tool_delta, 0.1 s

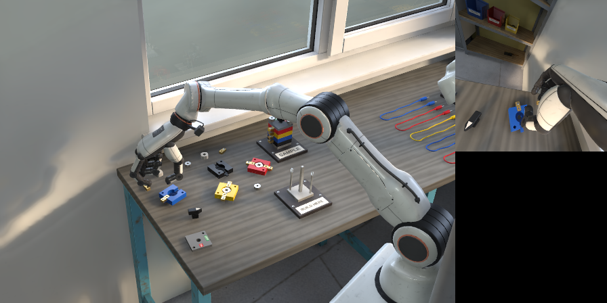R -202 1080 1320, 3 99 -16, -98 0 -19, 21, tips 24 37 155, 24 96 157, 9 62 105, -14 57 94, -30 55 85. Base. Camera 1128, 0 59 81, 100 0 0

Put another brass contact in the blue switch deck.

R489506497494500532501t500500500i500500500m500500500r500500500l501500500 B500500500
